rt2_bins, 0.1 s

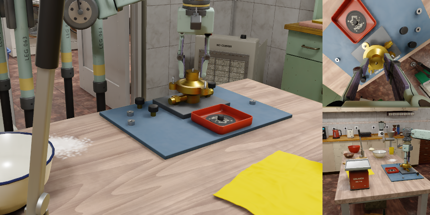R 675 54 104, 0 0 -100, -71 -71 0, 39. Camera 1341 -631 371, -70 61 -36, 65 76 2

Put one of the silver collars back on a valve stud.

0 128 128 133 128 128 128 172
